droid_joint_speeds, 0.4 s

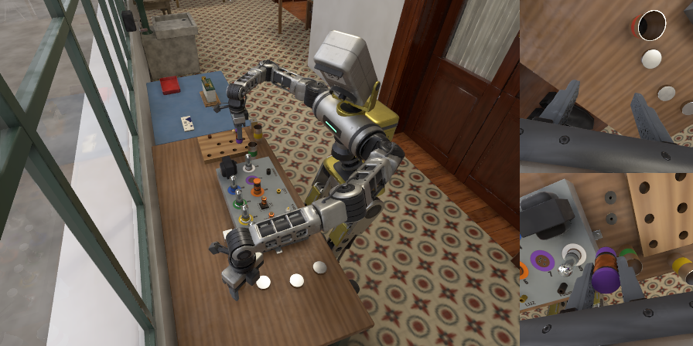R joints 93 74 -85 119 -86 96 54, 368 -317 200, 0 0 -100, -16 -99 0, 28. L joints 104 33 -121 42 -65 84 -59, 592 363 193, 0 0 -100, -90 -44 0, 68. Torso joints 437. Base. Camera 697 768 1020, -27 -68 -69, -92 38 -2

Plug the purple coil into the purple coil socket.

[0.17, -0.55, 0.02, 0.05, 0.17, 0.09, 1.55, 0.83, 0.00, 0.00, 0.00, 0.00, 0.00, 0.00, 0.00, 0.38, -0.001, 0.000, 0.000, 0.000]
